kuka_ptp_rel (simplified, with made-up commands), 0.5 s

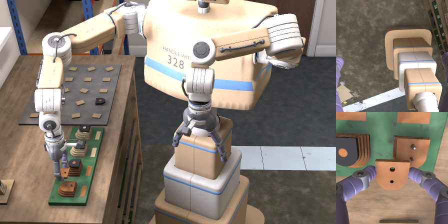R joints 89 29 -109 65 -71 7 103, 467 -322 880, -1 0 -100, 91 41 -1, 38, tips 0 -28 146, 0 27 147. L joints 131 12 -118 89 -73 39 -106, 413 162 1123, 0 0 -100, 0 -100 0, 126, tips 0 75 146, 0 -74 147. Torso joints 552. Base. Camera 1316 558 2022, -69 -38 -61, -46 89 -3

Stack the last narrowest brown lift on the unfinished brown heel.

R: PTP_REL {A1 -0.56, A2 -7.49, A3 -2.56, A4 -14.74, A5 0.02, A6 5.73, A7 -5.69}
R: GRIP(23.6)
L: PTP_REL {A1 0.03, A2 0.04, A3 0.04, A4 0.10, A5 -0.01, A6 -0.03, A7 0.06}
